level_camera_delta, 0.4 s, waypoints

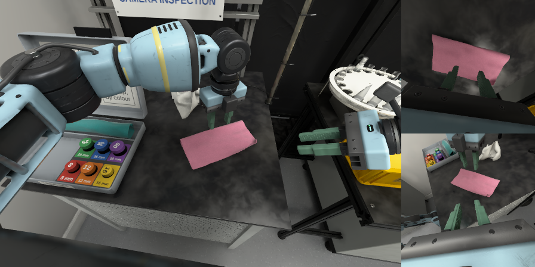R 238 303 226, -71 61 34, 44 1 90, 30. L 56 359 348, 0 100 0, 91 0 42, 44. Base. Head 8 50. Camera 458, 0 77 64, 100 0 0

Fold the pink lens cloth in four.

R500500500500500500500 L509585496499501500500 B500500500
